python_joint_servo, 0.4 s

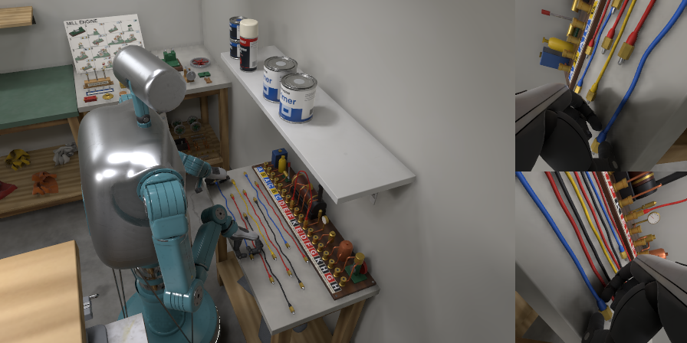R joints 3 21 -51 122 145 97 -139, 324 -173 -2, -1 -42 -91, 100 -5 1, 9, tips 17 30 106, 18 63 107, 7 44 74. L joints 5 39 -50 127 158 92 -132, 331 246 -2, 1 42 -91, -100 0 -1, 9, tips 17 -30 106, 18 -64 107, 6 -43 74. Torso joints 316. Base. Camera -4 -961 1131, 31 70 -65, 93 -38 3
right.servo_j([0.052, 0.358, -0.890, 2.127, 2.539, 1.702, -2.419])
right.gripper.move(0.009)
right.move_thumb(0.017, 0.030, 0.106)
right.move_index(0.018, 0.063, 0.107)
right.move_middle(0.007, 0.044, 0.074)
left.servo_j([0.087, 0.676, -0.873, 2.224, 2.763, 1.601, -2.304])
left.gripper.move(0.009)
left.move_thumb(0.017, -0.030, 0.106)
left.move_index(0.018, -0.064, 0.107)
left.move_middle(0.006, -0.043, 0.074)
torso.move(0.316)
base.move(0.000, 0.000, 0.000)

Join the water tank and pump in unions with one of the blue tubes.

right.servo_j([0.060, 0.351, -0.891, 2.119, 2.544, 1.706, -2.427])
right.gripper.move(0.001)
right.move_thumb(0.017, 0.035, 0.106)
right.move_index(0.018, 0.057, 0.108)
right.move_middle(0.007, 0.043, 0.073)
left.servo_j([0.089, 0.674, -0.875, 2.224, 2.766, 1.606, -2.309])
left.gripper.move(0.002)
left.move_thumb(0.017, -0.034, 0.106)
left.move_index(0.018, -0.059, 0.107)
